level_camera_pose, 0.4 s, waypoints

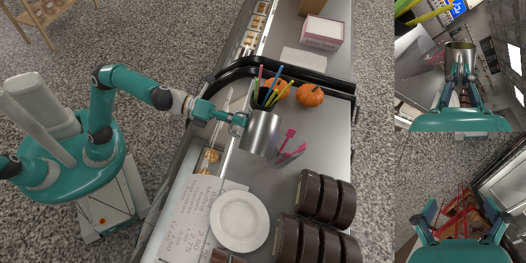R -581 843 -48, 0 100 0, 90 0 43, 96. L 135 514 346, 94 0 -33, -17 -86 -49, 8. Camera 1912, 2 85 52, 100 -3 0
R355711238500600500590500543096 L534628337594500467483414451008

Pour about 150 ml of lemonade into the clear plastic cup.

L534628337594499467485410460000
